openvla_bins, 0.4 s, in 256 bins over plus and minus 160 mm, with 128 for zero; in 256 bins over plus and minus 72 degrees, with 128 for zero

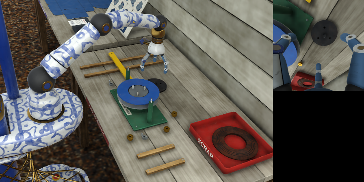R 94 -130 1700, -7 80 60, 90 -21 37, 119, tips 0 -68 147, 58 34 147, -58 34 147. Base. Camera 1063, 6 -79 -61

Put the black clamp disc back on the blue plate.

137 171 176 128 128 128 163 128 135 128 118 123 128 137 122 128 128 128 128
